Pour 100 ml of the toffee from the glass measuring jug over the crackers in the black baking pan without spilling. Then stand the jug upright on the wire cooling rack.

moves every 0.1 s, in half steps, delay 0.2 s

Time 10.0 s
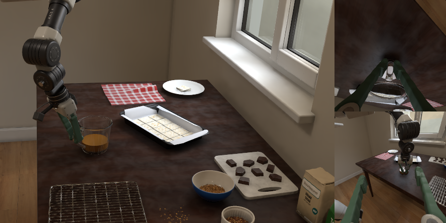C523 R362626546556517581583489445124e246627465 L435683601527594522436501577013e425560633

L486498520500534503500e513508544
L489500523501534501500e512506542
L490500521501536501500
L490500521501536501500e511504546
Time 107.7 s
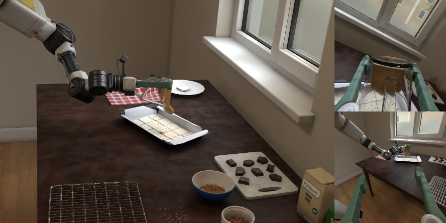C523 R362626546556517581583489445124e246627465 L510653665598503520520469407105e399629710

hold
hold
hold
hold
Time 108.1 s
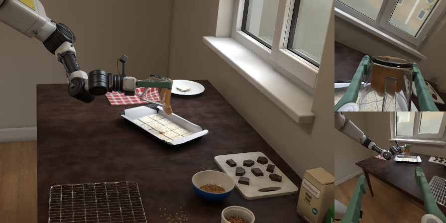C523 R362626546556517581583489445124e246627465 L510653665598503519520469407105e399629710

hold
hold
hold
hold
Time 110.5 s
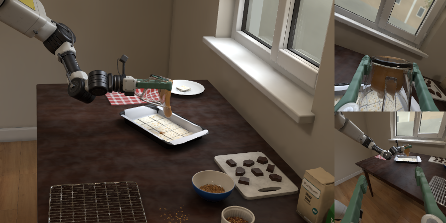C523 R362626546556517581583489445124e246627465 L510653665598503520520480404105e399628710

L500496500562502513500
L500496500541502509500
L499498499507500501500
L499496499472498495500
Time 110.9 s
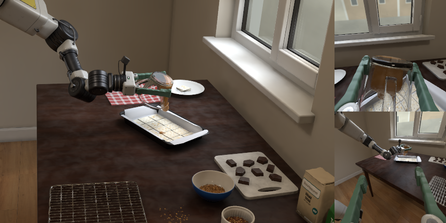C523 R362626546556517581583489445124e246627465 L510653665598503519518527405105e402625710

L497498500443498490500e494508500
L499496501430498486500
L500496500436498486500
L499496499453498491500
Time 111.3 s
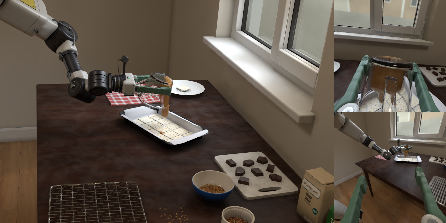C523 R362626546556517581583489445124e246627465 L510653665598503520520500402105e401626710

L497496500493500499500
L497496500533502507500e509488503
L500494500560502513500
L500496500571502516500
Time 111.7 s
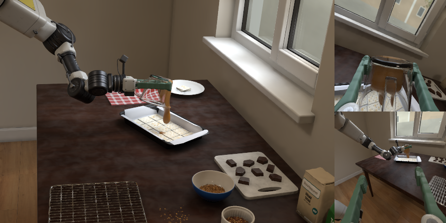C523 R362626546556517581583489445124e246627465 L510653665598503520520480404105e399629710

L500498500562502513500
L500498500541502509500
L500496500504500501500
L497496500472498495500e500500500
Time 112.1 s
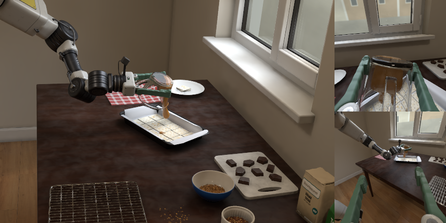C523 R362626546556517581583489445124e246627465 L510653665598503520518528406105e401626710

L499496499446498490500
L499496499430498486500
L497498500435498487500
L497498500453498491500
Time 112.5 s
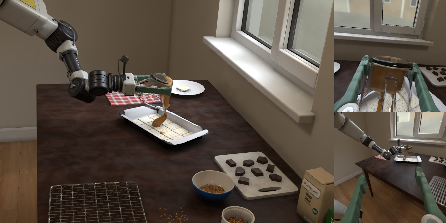C523 R362626546556517581583489445124e246627465 L511653665598503520520501402105e401626710

L500496500493500499500
L499496499531502508500e510488501
L500494500558502512500
L500496500571502516500
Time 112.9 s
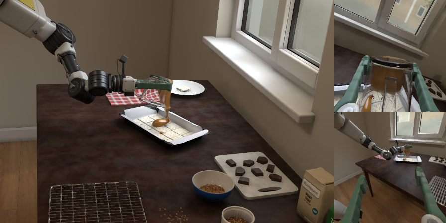C523 R362626546556517581583489445124e246627465 L510653665598503520520481404105e399629710

L500498500562502513500
L499498501541502509500e510488501
L499496501506500503500
L500496500472498495500
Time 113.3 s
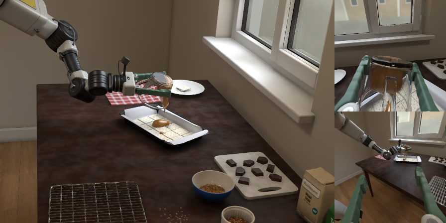C523 R362626546556517581583489445124e246627465 L510653665598503520518527406105e401626710

L499498499445498488500
L497498497430498486500e490512499
L497496500435498487500
L499496501450498491500
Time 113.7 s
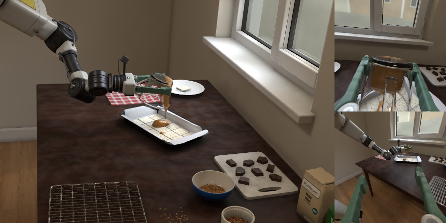C523 R362626546556517581583489445124e246627465 L510653665598503520520501402105e401627710

L500496500473500496500
L499496499
L499496499499500499500
hold
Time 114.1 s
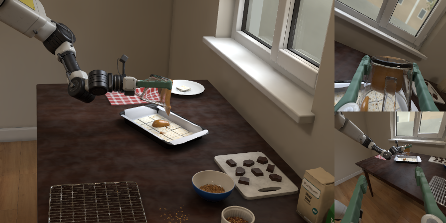C523 R362626546556517581583489445124e246627465 L510653665598504520520470407105e399628710

hold
hold
hold
hold
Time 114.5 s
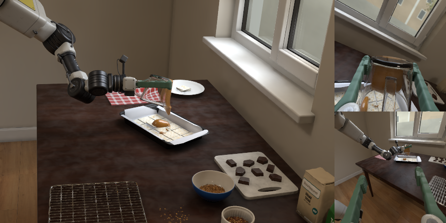C523 R362626546556517581583489445124e246627465 L510653665598503520520469407105e399629710

hold
hold
hold
hold
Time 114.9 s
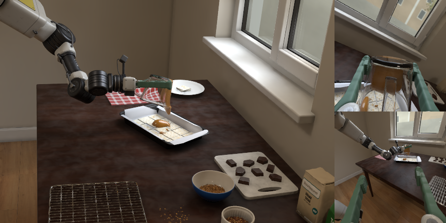C523 R362626546556517581583489445124e246627465 L510653665598503520520469407105e399629710

hold
hold
hold
hold
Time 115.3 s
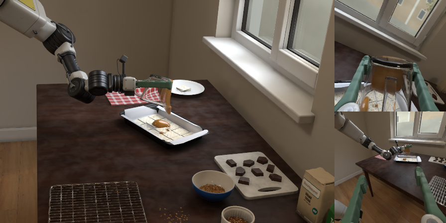C523 R362626546556517581583489445124e246627465 L510653665598503520520469407105e399629710

hold
hold
hold
hold
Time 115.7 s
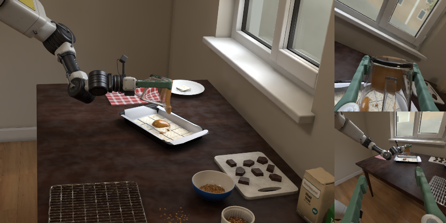C523 R362626546556517581583489445124e246627465 L510653665598503520520469407105e399629710

hold
hold
hold
hold
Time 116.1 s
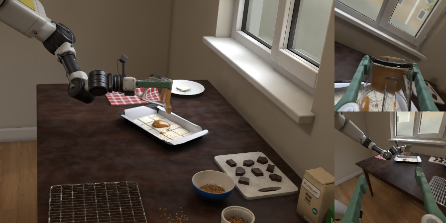C523 R362626546556517581583489445124e246627465 L510653665598503520520469407105e399629710

hold
hold
hold
hold
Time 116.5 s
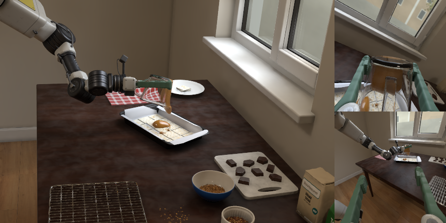C523 R362626546556517581583489445124e246627465 L510653665598503520520469407105e399629710

hold
hold
hold
hold
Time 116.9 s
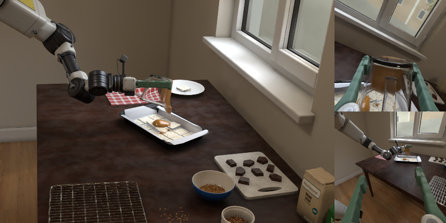C523 R362626546556517581583489445124e246627465 L510653665598503520520469407105e399629710

hold
hold
hold
hold
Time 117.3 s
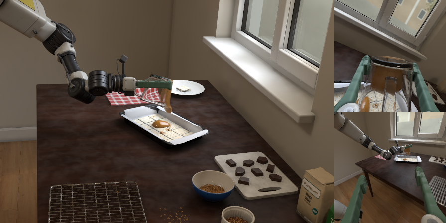C523 R362626546556517581583489445124e246627465 L510653665598503520520469407105e399629710

hold
hold
hold
hold
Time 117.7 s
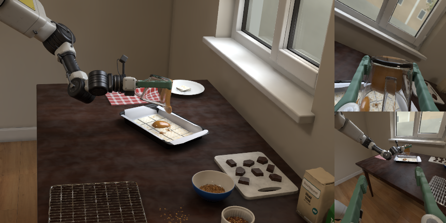C523 R362626546556517581583489445124e246627465 L510653665598503520520469407105e399629710

hold
L503496494518500504500
L508496489541502509500
L508496486561502514500e518486490
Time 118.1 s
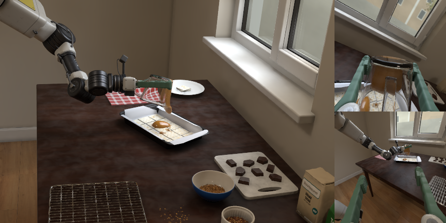C523 R362626546556517581583489445124e246627465 L510653665598503520520471406105e399629710

L508498486571502516500e522484488
L508496486561502514500e518488487
L508496486541502509500e513494487
L508496486506500503500e507500487
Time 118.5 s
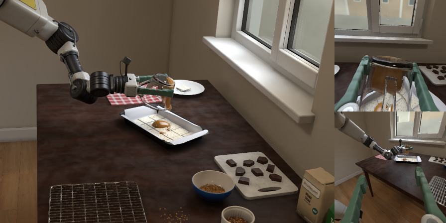C523 R362626546556517581583489445124e246627465 L513653662598503520519519404105e402627707

L508500486473500496500e501510487
L508496486445498488500e496516487
L508496486429498484500e493520485
L508496486435498487500e493518485
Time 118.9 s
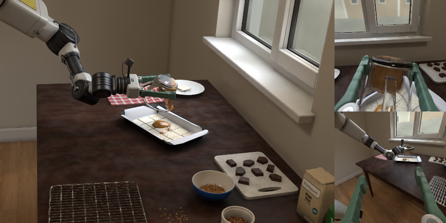C523 R362626546556517581583489445124e246627465 L515653659598503520519515403105e404627704

L507498487453500491500e494512486
L504496493493500499500e501502493
L500496497531502508500e507492501
L499496499560502513500
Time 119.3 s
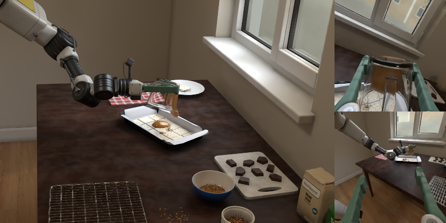C523 R362626546556517581583489445124e246627465 L517653656598503520520473406105e402631701

L500494500571502516500
L499498501562502513500e516480504
L499498499541502509500
L500498500506500503500
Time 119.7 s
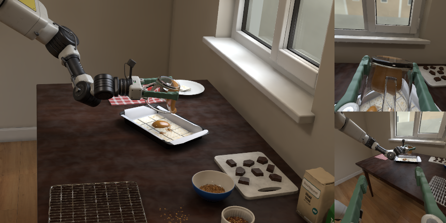C523 R362626546556517581583489445124e246627465 L517653656598503520519519404105e404629701

L499496499472498495500
L497496500445498488500
L497496500430498486500
L500496500435498487500e489512500
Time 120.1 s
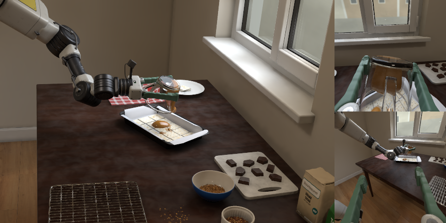C523 R362626546556517581583489445124e246627465 L517653655598503520519515403105e405628701

L500498500453498491500
L500496500493500499500
L497498500533502507500
L497496500560502513500
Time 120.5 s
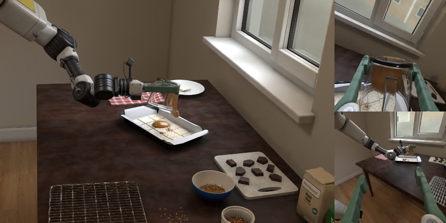C523 R362626546556517581583489445124e246627465 L517653655598503520520473406105e402631700

L500496500571502516500e518478504
L500496500562502513500
L500496500541502509500
L499496499506500503500
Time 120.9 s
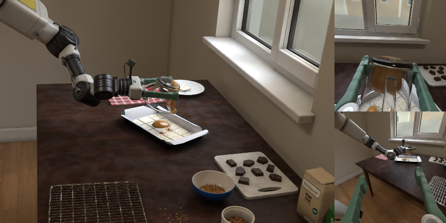C523 R362626546556517581583489445124e246627465 L517653656598503520519519404105e404629701

L499496499472498495500
L499498499445498488500
L499498501430498486500e487514499
L499496501435498487500
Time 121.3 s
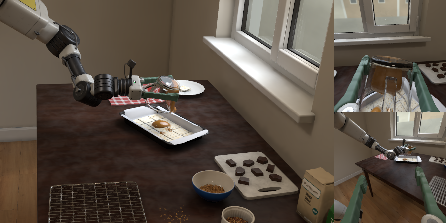C523 R362626546556517581583489445124e246627465 L517653655598503520519515403105e405628701

L497496500453498491500
L499496499493500499500
L500496500533502507500
L499498501560502513500e517480505
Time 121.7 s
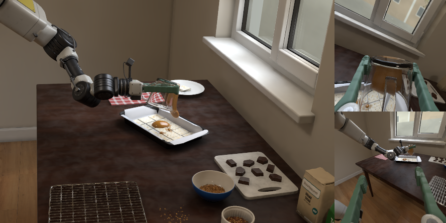C523 R362626546556517581583489445124e246627465 L517653655598503520520474406105e402632700

L497498500571502516500
L500496500562502513500
L501494499541502509500
L499496499506500503500
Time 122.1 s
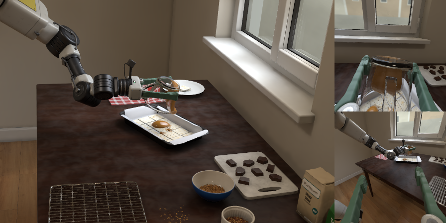C523 R362626546556517581583489445124e246627465 L516653656598503520519513403105e405629701

L499496499472498495500
L499498499445498488500e491512497
L499498501429498484500
L499496501435498487500
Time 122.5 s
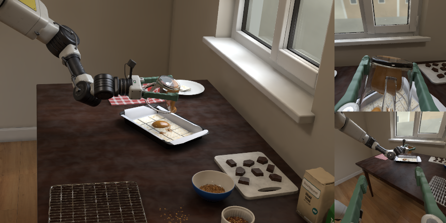C523 R362626546556517581583489445124e246627465 L517653655598503520519515403105e405628701

L497496500450498491500
L499496499472500495500
hold
hold
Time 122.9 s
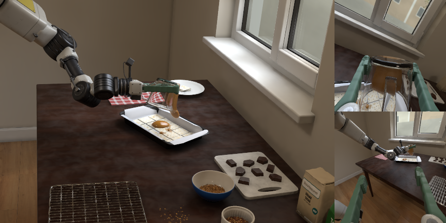C523 R362626546556517581583489445124e246627465 L517653655598503520520471407105e402632700

hold
hold
hold
hold
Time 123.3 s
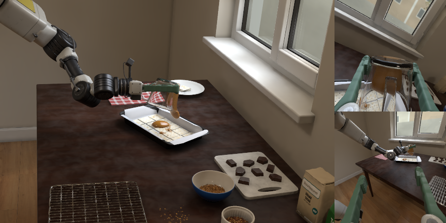C523 R362626546556517581583489445124e246627465 L517653656598503520520469407105e402632701

hold
hold
hold
hold
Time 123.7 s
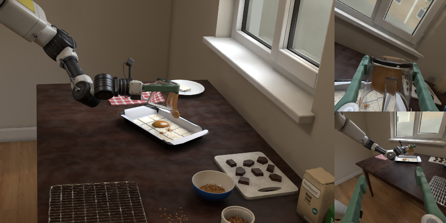C523 R362626546556517581583489445124e246627465 L517653655598503520520469407105e402632701

hold
hold
hold
L499496499518500504500
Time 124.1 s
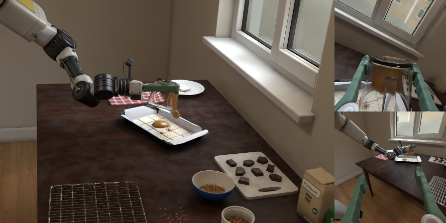C523 R362626546556517581583489445124e246627465 L517653655598503520520470407105e402632701

L499496499541502509500e513484501
L499496501561502512500
L499496501571502516500
L500498500561502514500
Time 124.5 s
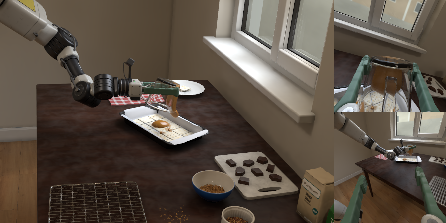C523 R362626546556517581583489445124e246627465 L517653655598503520520491402105e403631701

L500496500541502509500
L499498499507500501500e506494500
L499498499472498495500e500502497
L499496499443498490500
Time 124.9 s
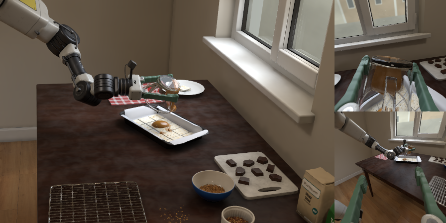C523 R362626546556517581583489445124e246627465 L517653656598503520518530406105e405628701

L499496499430498486500
L497496500436498486500
L499496501453498491500
L500496500492500500500e503498503
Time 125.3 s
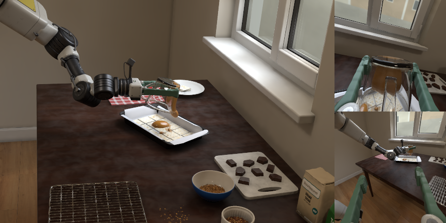C523 R362626546556517581583489445124e246627465 L517653655598503520520487403105e403630701

L500498500531502508500
L499496501560502513500
L497496500572502514500
L500496500562502513500e516480501
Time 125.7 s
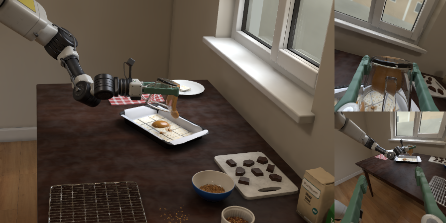C523 R362626546556517581583489445124e246627465 L517653656598503520520485403105e403631701

L500496500541502509500
L500496500506500503500
L499498499472500495500
L499496499445498488500
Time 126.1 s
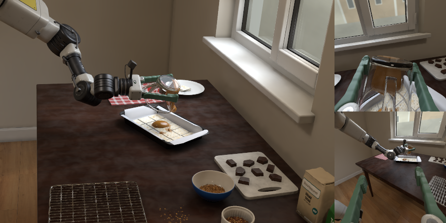C523 R362626546556517581583489445124e246627465 L517653656598503520518530406105e405627701

L497498500430498486500e487516496
L497498500435498487500
L499496501453498491500
L499496499493500499500
